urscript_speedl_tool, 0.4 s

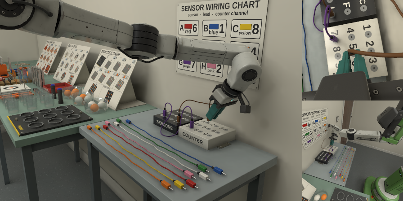R 221 321 904, -33 84 44, 80 0 60, 11. Base. Camera 418, 0 28 96, 100 0 0

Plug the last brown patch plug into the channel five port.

speedl(in_tool([-0.019, 0.000, 0.029, 0.00, 0.00, 0.01]), a=5)
rq_move(255)
set_base([0.000, 0.000, 0.000])
